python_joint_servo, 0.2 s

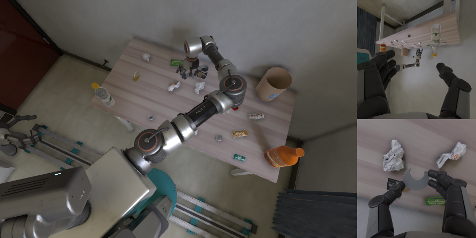R joints 80 103 -94 80 -85 77 109, 326 -728 90, 0 0 -100, 68 74 0, 48, tips 0 -34 145, 23 32 147, 0 33 146, -23 80 144. L joints 62 37 -55 86 -58 79 24, 528 66 266, -27 -84 -48, 95 -30 0, 89, tips 0 54 145, 23 -53 146, 0 -53 147, -23 -53 147. Torso joints 592. Base. Camera -83 -253 1005, 25 -23 -94, -69 -73 -1
right.servo_j([1.388, 1.797, -1.638, 1.398, -1.484, 1.336, 1.903])
right.gripper.move(0.048)
right.move_thumb(0.000, -0.034, 0.145)
right.move_index(0.023, 0.032, 0.147)
right.move_middle(0.000, 0.033, 0.146)
right.move_ring(-0.023, 0.080, 0.144)
left.servo_j([1.077, 0.638, -0.957, 1.500, -1.014, 1.378, 0.412])
left.gripper.move(0.089)
left.move_thumb(0.000, 0.054, 0.145)
left.move_index(0.023, -0.053, 0.146)
left.move_middle(0.000, -0.053, 0.147)
left.move_ring(-0.023, -0.053, 0.147)
torso.move(0.592)
base.move(0.000, 0.000, 0.000)

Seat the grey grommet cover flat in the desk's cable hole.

right.servo_j([1.365, 1.745, -1.631, 1.192, -1.442, 1.339, 1.901])
right.gripper.move(0.034)
right.move_thumb(0.000, -0.024, 0.143)
right.move_index(0.023, 0.023, 0.145)
right.move_middle(0.000, 0.025, 0.145)
right.move_ring(-0.023, 0.080, 0.145)
left.gripper.move(0.090)
left.move_thumb(0.000, 0.055, 0.145)
left.move_middle(0.000, -0.052, 0.147)
